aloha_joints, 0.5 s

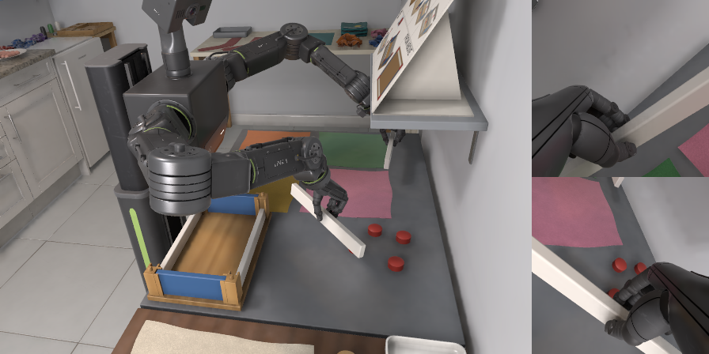R joints 116 59 -123 127 79 -50 34, 434 -172 118, -14 -10 -98, 79 59 -17, 9, tips 11 26 104, 19 48 106, 5 48 106, -8 36 47, -18 35 43. L joints 107 53 -124 99 58 -43 64, 603 270 92, 7 0 -100, -100 1 -7, 9, tips 12 -27 105, 22 -47 106, 5 -49 105, -8 -36 47, -18 -35 43. Torso joints 643. Base. Camera 504 -960 713, -21 83 -52, 98 21 -7
[1.860, 0.932, -2.160, 1.730, 1.005, -0.743, 1.126, 0.11, 0.012, -0.027, 0.105, 0.022, -0.047, 0.106, 0.005, -0.049, 0.105, -0.008, -0.036, 0.047, -0.018, -0.035, 0.043, 2.025, 1.031, -2.146, 2.223, 1.381, -0.881, 0.600, 0.11, 0.011, 0.026, 0.104, 0.019, 0.048, 0.106, 0.005, 0.048, 0.106, -0.008, 0.036, 0.047, -0.018, 0.035, 0.043, 0.643, 0.000, 0.000, 0.000]

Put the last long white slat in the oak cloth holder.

[1.899, 0.896, -2.146, 1.800, 1.031, -0.830, 1.180, 0.00, 0.017, -0.046, 0.098, 0.018, -0.034, 0.100, 0.005, -0.042, 0.101, -0.008, -0.035, 0.047, -0.018, -0.034, 0.043, 2.008, 0.822, -2.085, 2.273, 1.315, -1.030, 1.138, 0.00, 0.013, 0.044, 0.098, 0.018, 0.038, 0.102, 0.004, 0.040, 0.102, -0.008, 0.035, 0.048, -0.018, 0.035, 0.042, 0.643, 0.000, 0.000, 0.000]
